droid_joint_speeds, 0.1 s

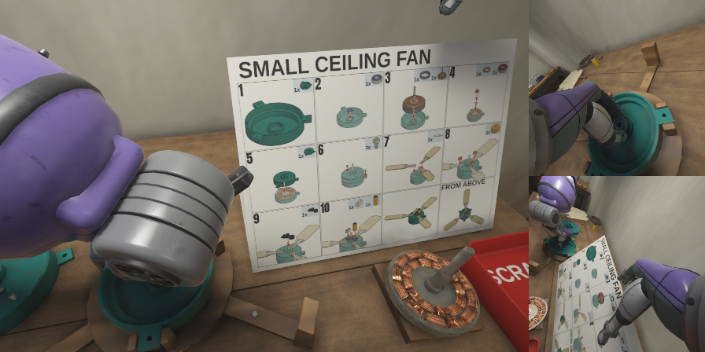R joints 149 70 -69 88 116 -99 -22, 463 -330 320, 0 0 -100, 61 79 0, 96, tips 15 -12 123, 21 106 124, 4 106 125, -13 107 122. L joints 151 20 -117 136 84 -96 162, 393 96 43, 1 0 -100, -63 -78 0, 24, tips 15 -26 124, 24 -65 125, 5 -65 125, -10 -43 56. Torso joints 287. Base. Head -11 43. Camera 203 -16 374, 71 -14 -69, -19 -98 0

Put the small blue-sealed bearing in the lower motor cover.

[0.00, 0.00, 0.00, 0.00, 0.00, 0.00, 0.00, 0.00, 0.000, 0.000, 0.000, 0.000, 0.000, 0.000, 0.000, 0.000, 0.000, 0.000, 0.000, 0.000, -0.01, 0.01, -0.02, -0.01, -0.03, 0.01, -0.01, 0.90, 0.000, 0.000, 0.000, 0.000, 0.000, 0.000, 0.000, 0.000, 0.000, 0.000, 0.000, 0.000, 0.000, 0.000, 0.000, 0.00, 0.00, 0.00]
